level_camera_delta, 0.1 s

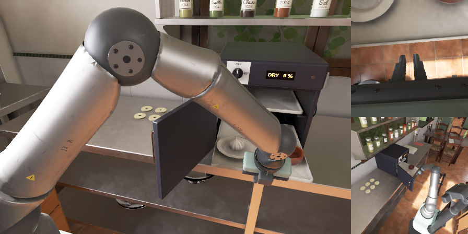R 239 465 492, 13 89 43, 96 -1 -28, 13. Base. Camera 570, -1 46 89, 100 2 0

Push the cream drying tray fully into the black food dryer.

R501500503500500500500 B500500500
